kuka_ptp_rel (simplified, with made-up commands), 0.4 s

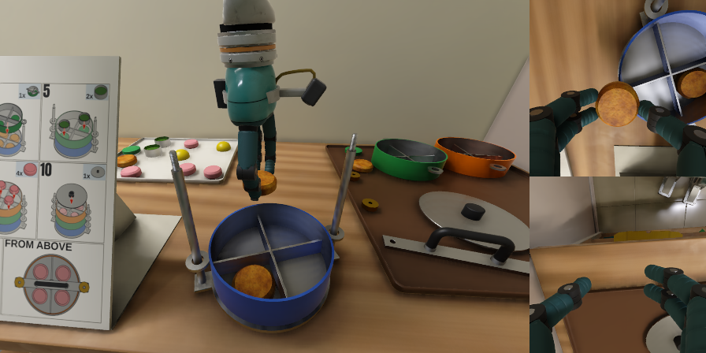R joints 80 80 -81 99 95 -74 -73, 456 -363 102, -1 0 -100, -33 95 0, 57, tips 0 -38 145, 12 37 146, -12 36 146. L joints 104 59 -103 112 -88 61 -93, 432 155 103, 7 -3 -100, -97 -25 -6, 41, tips 0 30 145, 12 -28 147, -12 -28 147. Torso joints 480. Base. Head 24 30. Camera 190 37 260, 79 35 -50, 41 -91 0

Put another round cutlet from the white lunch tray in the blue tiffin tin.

R: GRIP(57.7)
L: PTP_REL {A1 1.17, A2 -9.00, A3 1.19, A4 7.31, A5 -5.91, A6 0.97, A7 9.31}
L: GRIP(26.3)
